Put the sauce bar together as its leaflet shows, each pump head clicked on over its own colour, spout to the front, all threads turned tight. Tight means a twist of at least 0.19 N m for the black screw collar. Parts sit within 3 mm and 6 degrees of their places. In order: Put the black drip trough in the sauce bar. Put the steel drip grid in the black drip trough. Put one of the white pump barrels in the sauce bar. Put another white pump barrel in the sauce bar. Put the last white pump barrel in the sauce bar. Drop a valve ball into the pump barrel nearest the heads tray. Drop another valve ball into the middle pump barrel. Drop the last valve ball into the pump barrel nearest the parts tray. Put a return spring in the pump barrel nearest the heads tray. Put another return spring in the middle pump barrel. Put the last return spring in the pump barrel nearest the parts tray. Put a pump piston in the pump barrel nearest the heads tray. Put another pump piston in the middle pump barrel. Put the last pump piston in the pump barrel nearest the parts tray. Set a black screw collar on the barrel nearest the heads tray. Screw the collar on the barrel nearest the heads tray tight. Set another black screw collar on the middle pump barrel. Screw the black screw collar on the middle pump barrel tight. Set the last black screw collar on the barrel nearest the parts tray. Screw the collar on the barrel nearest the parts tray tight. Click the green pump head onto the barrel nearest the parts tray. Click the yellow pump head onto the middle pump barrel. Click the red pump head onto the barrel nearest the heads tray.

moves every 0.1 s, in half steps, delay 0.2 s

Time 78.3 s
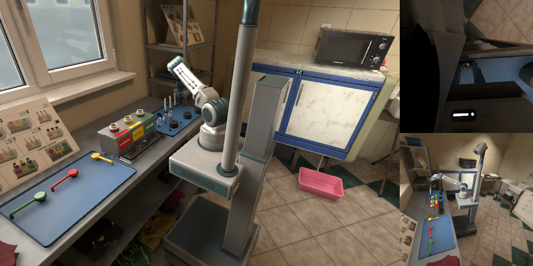C532 R474670622503600507588500453027e473576537

hold
hold
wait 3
R500472500
R500442500
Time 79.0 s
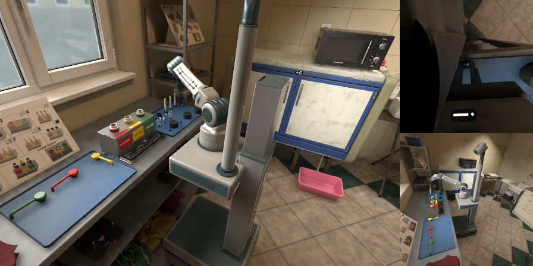C532 R474670622503600507588500453016e473576537

R498414497
R495400489500498500500
R489394476499496498500
R483404461497494499500
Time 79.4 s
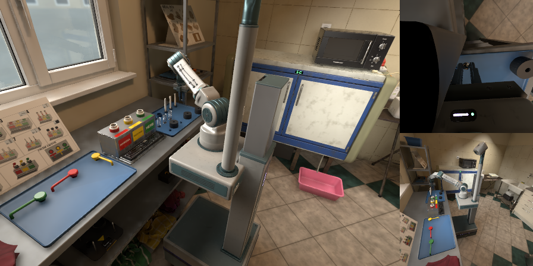C532 R474653621503600507588500453016e474566534

R472430437498486501500
R461456418498480501500e475430428
R453472403497476499500e471438423
R451480400497476499500
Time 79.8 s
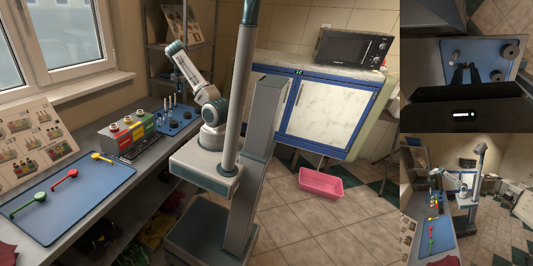C532 R469638611502600507592501460016e473554526

R453484399497476499500
R453482399497476499500
R453482399497476499500
R453484399497478499500
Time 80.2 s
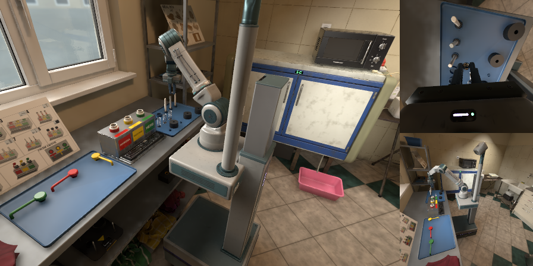C532 R459634589501600506597500477016e468541509

R454484401497478499500
R454482401497476499500
R453482399497476499500
R453482399497476499500e512470436
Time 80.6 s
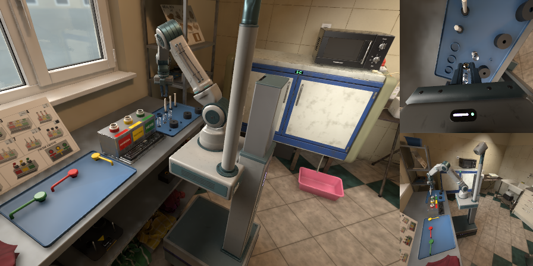C532 R448631568500600504600500494016e469531493

R453484399497476499500e514474439
R454484401497476499500e518476444
R456484400496476501500
R454488398497476499500
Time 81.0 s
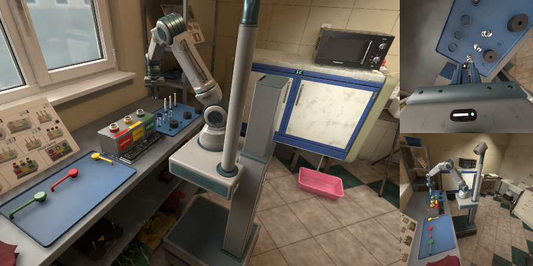C532 R437627543500600503599500515016e474523476

R453496399497478499500
R455504405497478499500
R465510424497482499500
R476512446497488499500
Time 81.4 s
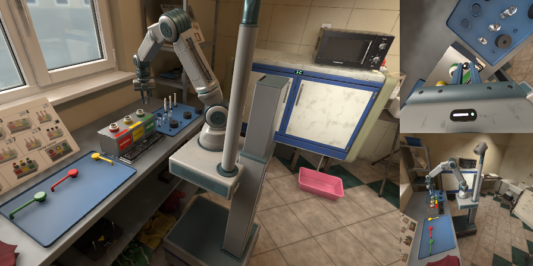C532 R428625524500600501596500530016e477520469

R486508473500494500500
hold
hold
hold
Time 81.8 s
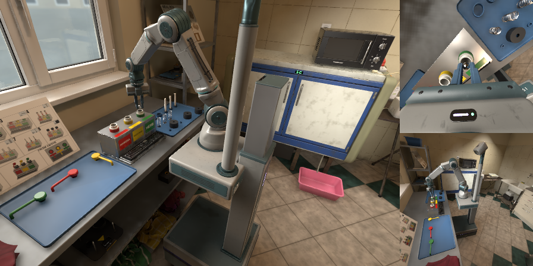C532 R423627514500600500593500537016e477519465

hold
R500508500
R500516500
R500518500
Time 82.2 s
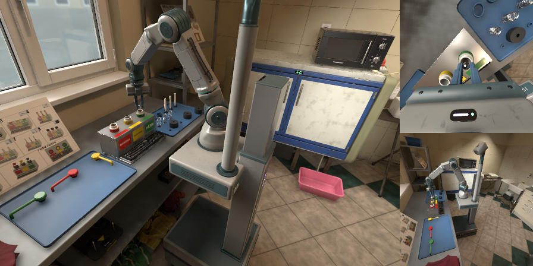C532 R423628515500600500593500537016e476520465

R500514500
R500508500
hold
hold
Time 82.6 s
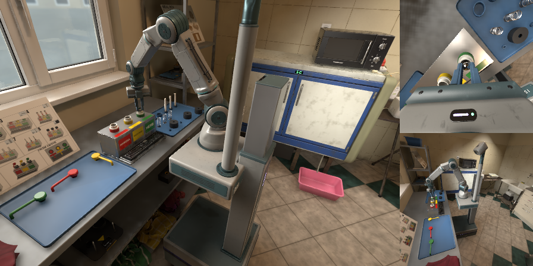C532 R423631515500600500593500537016e475520465

hold
R501500502498500501514
hold
hold
hold
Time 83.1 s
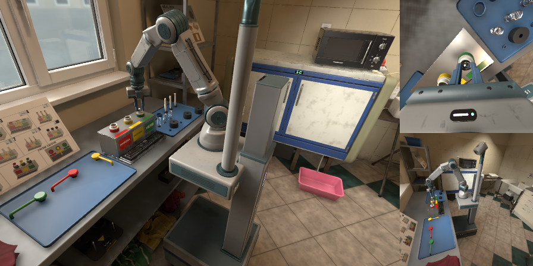C532 R423631515500600500593500537030e475521465

R500494500
R501482502
R508478509500494500512
R516482520500484500500
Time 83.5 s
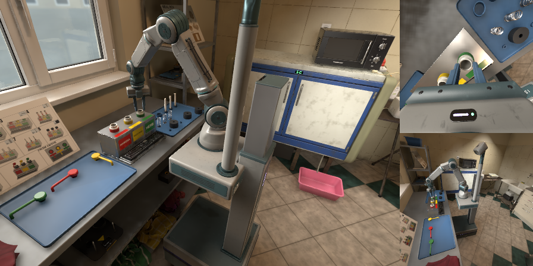C532 R424629515500600500593500537030e476520465

R524490532500474500500
R530494540500468500500
R534498542500466500500
R533502541500468500500
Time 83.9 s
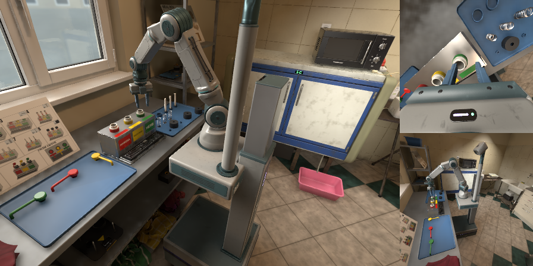C532 R428627521500600500585501553042e479518469

R532512539502468499500
R533524541502468499500e491508523
R530534540500470500500
R526538535500474500500
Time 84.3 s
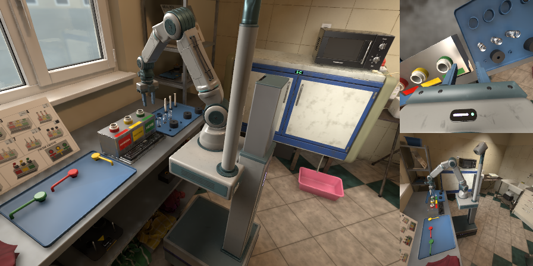C532 R435628528500600500572500570042e480518473

R526544531500476500500
R525556529500476500500
R522560529500480500500
R517552525500484500500
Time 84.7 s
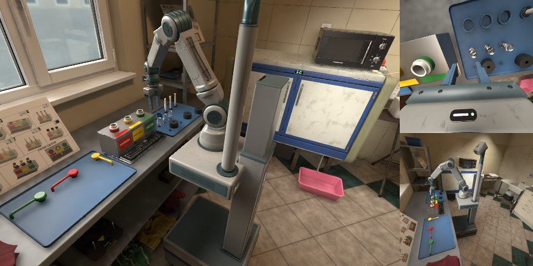C532 R441639537500600500554500584042e476522482

R512534514500490500500
R506514505
R501502502500498500500
hold
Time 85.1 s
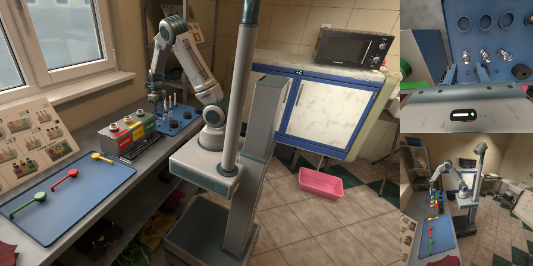C532 R444647540500600499547500588042e474525487

hold
R499520498501500502500
R499538498
R497546499
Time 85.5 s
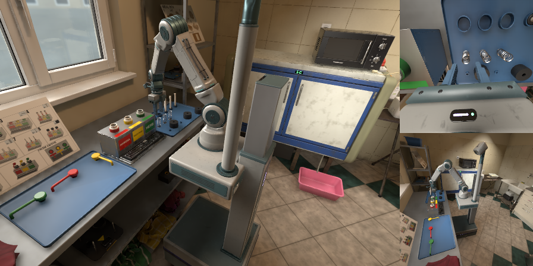C532 R444647540500600500547500588042e474525487

R497542499
R499536498
R500530500
R501518502
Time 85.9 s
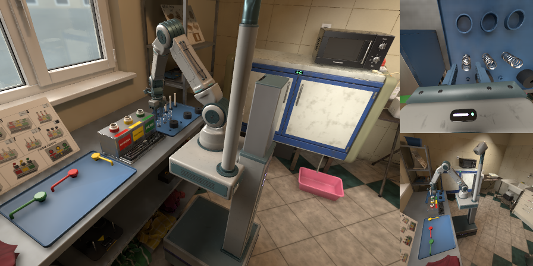C532 R443657540500600500547500588042e470529491

R500506500
hold
R500500500500500500460
R500500500500500500460
R500500500500500500463
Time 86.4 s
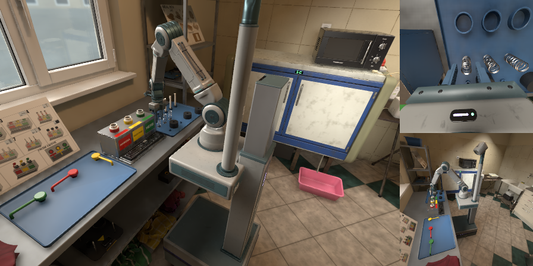C532 R443660540500600500547500588042e468532493

hold
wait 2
R500474500
R498442497
R493414486
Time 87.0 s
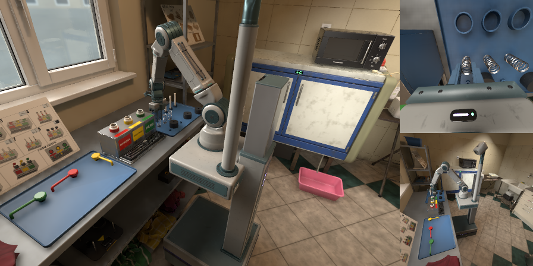C532 R443660540500600500547500588024e468532493

R486400476
R482394471e542458437
R480396467e544462443
R476398461
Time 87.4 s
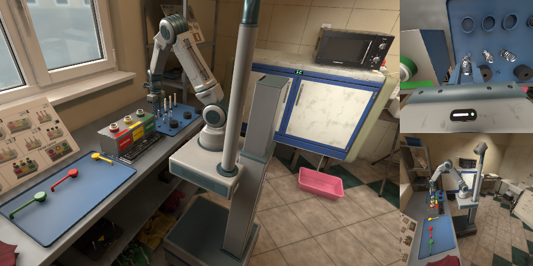C532 R441644537499600500547500588024e476523484

R471404454
R462424437
R450446423
R443472413
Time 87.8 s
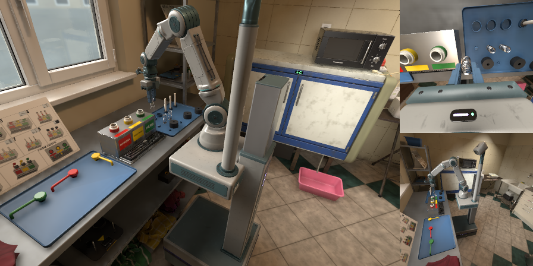C532 R436622529499600500547500588024e486516473

R441490407
R441500402
R439502404500500500500
R440502405
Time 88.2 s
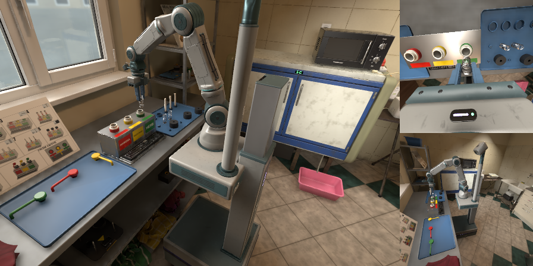C532 R425614511500600500547500588024e488514467

R440502405
R440506405
R445514409e464518464
R456516428
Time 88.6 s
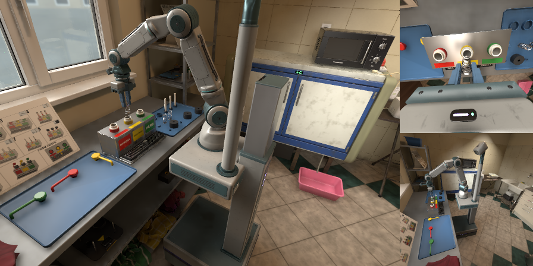C532 R410614488500600500547500588024e482516459

R468514449
R485508474
hold
hold
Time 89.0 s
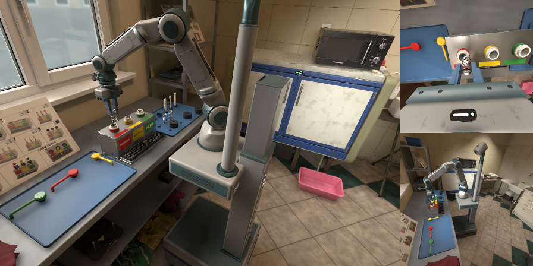C532 R401618474500600500547500588024e477519454

hold
hold
hold
R498510501
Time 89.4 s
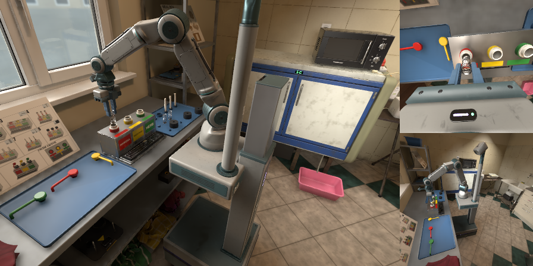C532 R401618473500600500547500588024e477519454

R497522502
R498526501
R500524500
R501534502
R498544501
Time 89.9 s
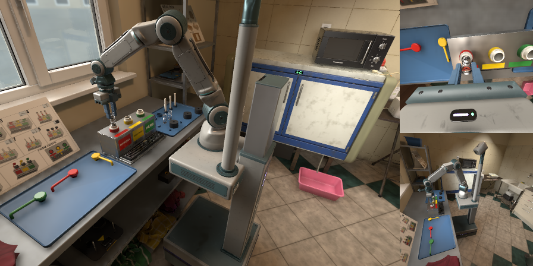C532 R401622474500600500547500588024e475521454

R500540500
R500526500
hold
hold
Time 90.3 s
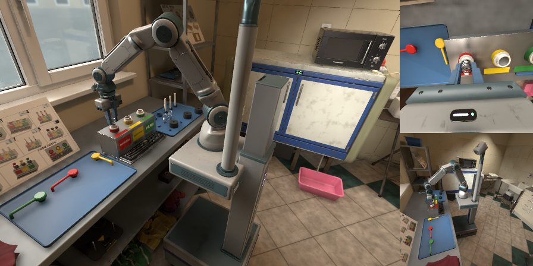C532 R401629474500600500547500588024e472523454

hold
R501500502500500500513
hold
hold
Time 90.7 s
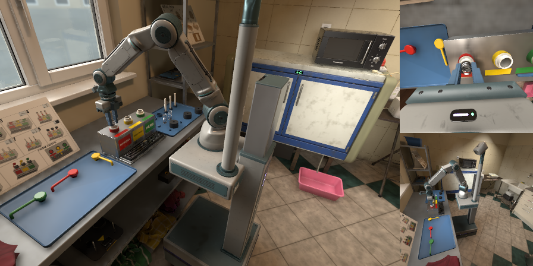C532 R401631474500600500547500588024e471523454

hold
R502496499
R503482505
R510468515500500500506
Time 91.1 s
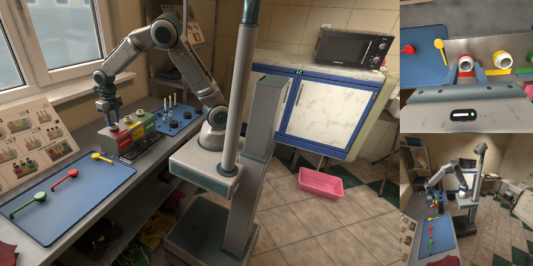C532 R401631474500600500547500588037e471523454

R525470541
R541482567
R552492583
R555496591
